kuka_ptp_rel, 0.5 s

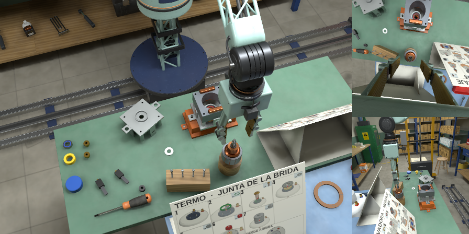R joints 3 55 65 0 60 -3, 1015 -49 247, 0 0 -100, 0 100 0, 78. Torso joints 235. Base. Camera 1534 -377 1286, -52 14 -85, 30 95 -3

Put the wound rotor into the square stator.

PTP_REL {A1 -0.01, A2 2.89, A3 1.53, A4 -0.01, A5 -4.41, A6 0.03}
GRIP(55.5)
